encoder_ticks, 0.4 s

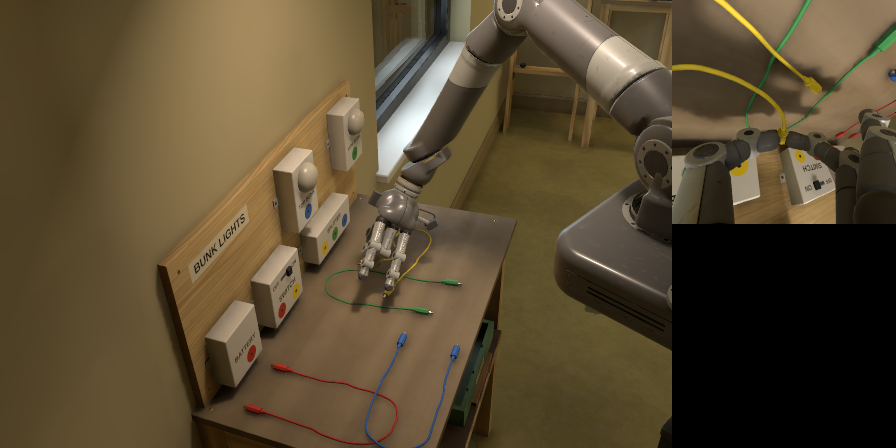R joints 18 66 15 92 -125 -38 -6, 637 109 57, 8 59 -80, -82 50 28, 6, tips 0 -17 158, 30 104 172, 0 12 161, -30 99 175. Torso joints 932. Camera -273 885 976, 66 -50 -56, -64 -76 -7
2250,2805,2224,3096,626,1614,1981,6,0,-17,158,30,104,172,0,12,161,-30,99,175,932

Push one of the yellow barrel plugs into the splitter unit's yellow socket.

2326,2797,2308,3172,758,1783,1993,0,0,3,146,30,103,172,0,-18,138,-30,94,176,932
